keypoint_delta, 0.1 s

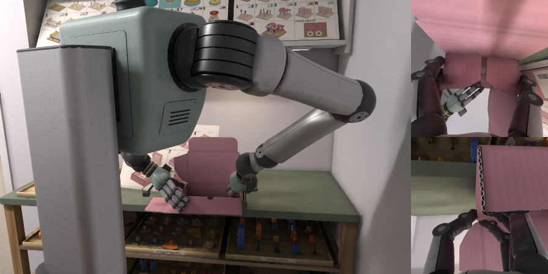R 121 449 1137, -1 66 75, -100 0 -1, 16, tips 0 -11 141, 23 15 145, 0 23 147, -23 5 145. L -86 467 1149, 77 64 -6, 7 1 100, 126, tips 0 82 142, 23 -68 148, 0 -70 147, -23 -72 146. Base. Camera 508, 0 21 98, 100 2 0

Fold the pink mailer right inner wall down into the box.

R497503500486503497515502497t500520489i500500500m500500500r500483492 L501500500499500494500501508t500496502i500503501m500500501r500501500 B500500500
